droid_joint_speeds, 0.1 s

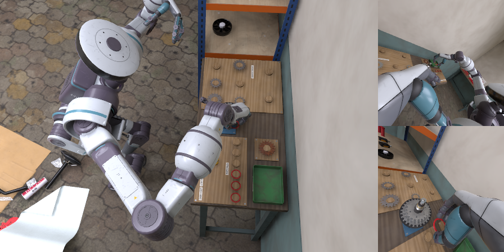R joints 140 51 -90 122 83 -63 35, 664 -59 982, 0 0 -100, 75 66 0, 35, tips 22 28 153, 34 84 155, 9 84 154. L joints 35 54 59 141 141 -88 73, 296 269 1151, -40 -86 -32, -91 35 20, 119, tips 21 14 152, 30 -130 154, 6 -130 154. Torso joints 276. Base. Camera 604 -826 2341, -9 47 -88, 99 14 -2

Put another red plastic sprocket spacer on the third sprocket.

[0.04, -0.26, 0.15, -0.07, 0.20, 0.03, -0.11, 0.82, 0.000, 0.000, 0.000, 0.000, 0.000, 0.000, 0.000, 0.000, 0.000, -0.01, -0.02, -0.01, 0.02, -0.01, 0.00, 0.00, 0.00, 0.000, 0.000, 0.000, 0.000, 0.000, 0.000, 0.000, 0.000, 0.000, 0.010, 0.000, 0.000, 0.00]
